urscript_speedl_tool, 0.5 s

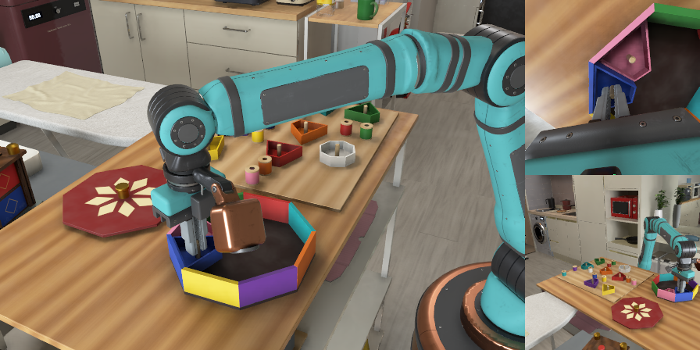R -121 526 658, 1 100 0, 74 -1 68, 9. Base. Camera 579, -1 52 86, 100 2 0

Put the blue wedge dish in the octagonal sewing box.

speedl(in_tool([0.001, 0.000, 0.023, 0.01, 0.01, 0.02]), a=5)
rq_move(210)
set_base([0.000, 0.000, 0.000])
